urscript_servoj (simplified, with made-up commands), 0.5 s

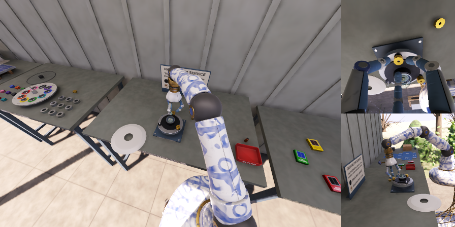R joints -32 48 -1 58 5 80 162, 534 311 105, -13 -1 -99, -65 -75 9, 40, tips 0 -28 146, 24 14 147, -24 14 146. Torso joints 500. Base. Head 17 48. Camera 16 174 673, 64 19 -74, 29 -96 0
servoj([-0.5646, 0.8348, -0.0229, 1.0183, 0.0798, 1.4010, 2.8201])
rq_move(184)
set_thumb([0.000, -0.028, 0.146])
set_index([0.024, 0.014, 0.147])
set_middle([-0.024, 0.014, 0.146])
set_torso([0.500])
set_base([0.000, 0.000, 0.0000])
set_head([0.2892, 0.8393])

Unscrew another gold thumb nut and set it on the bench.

servoj([-0.5603, 0.8562, -0.0217, 1.0367, 0.0778, 1.3640, 2.7964])
rq_move(245)
set_thumb([0.000, -0.015, 0.145])
set_index([0.010, 0.006, 0.144])
set_middle([-0.010, 0.006, 0.144])
set_base([0.000, 0.000, 0.0001])
set_head([0.2872, 0.8391])
